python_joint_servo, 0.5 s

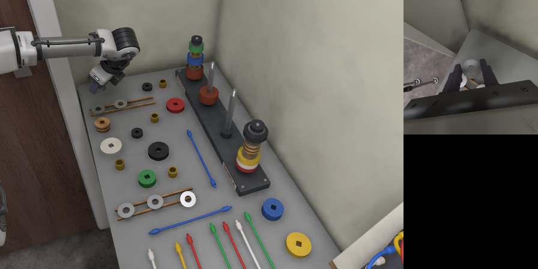R joints -67 93 100 92 -66 -97 56, 732 325 866, -8 52 -85, 99 16 1, 39. Torso joints 625. Base. Camera 250 -369 1555, 57 36 -74, 61 -79 8
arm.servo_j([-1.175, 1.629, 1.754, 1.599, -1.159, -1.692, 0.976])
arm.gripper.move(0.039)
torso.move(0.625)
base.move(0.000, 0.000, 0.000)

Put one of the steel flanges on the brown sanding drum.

arm.servo_j([-1.137, 1.699, 1.707, 1.734, -1.156, -1.617, 1.181])
arm.gripper.move(0.028)
